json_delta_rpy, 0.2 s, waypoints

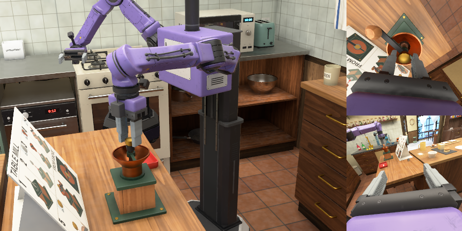R 467 -367 242, 48 88 -7, 88 -48 2, 94. L 612 500 209, 0 0 -100, -33 94 0, 39. Base. Camera 1027 1376 650, -50 -79 -36, -84 54 -2

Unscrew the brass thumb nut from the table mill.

{"right": {"position": {"x": 1.1, "y": 0.1, "z": 0.1}}, "left": {"position": {"x": -0.2, "y": 0.1, "z": -0.3}, "rotation": {"roll": 0.0, "pitch": 0.1, "yaw": -0.1}}}
